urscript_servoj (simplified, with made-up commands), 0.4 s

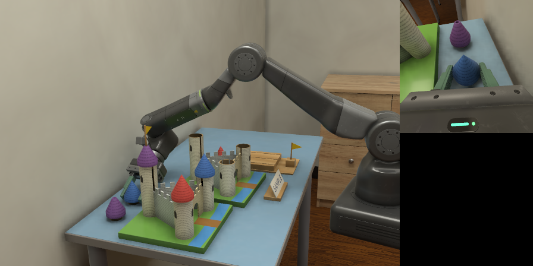R joints -18 69 47 63 67 74, 679 366 20, -9 83 -54, 99 11 0, 52. Torso joints 374. Base. Camera -134 1216 566, 53 -79 -30, -84 -55 -3
servoj([-0.3187, 1.2016, 0.8147, 1.1043, 1.1671, 1.2872])
rq_move(133)
set_torso([0.374])
set_base([0.000, 0.000, 0.0000])

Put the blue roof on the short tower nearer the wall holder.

servoj([-0.3182, 1.1812, 0.8211, 1.0988, 1.1733, 1.3008])
rq_move(137)
